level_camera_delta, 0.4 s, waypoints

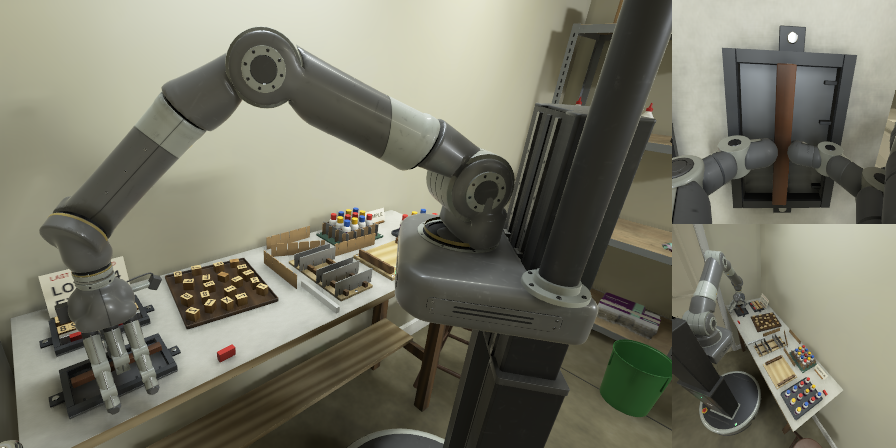R -386 541 546, 6 100 -1, 64 -4 -77, 8, tips 0 -18 158, 30 112 167, 0 14 161, -30 110 168. Base. Camera 571, 2 39 92, 100 -6 0

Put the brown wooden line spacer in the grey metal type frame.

R497502498499500502492t500502499i500505496m500496498r500500500 B500500500
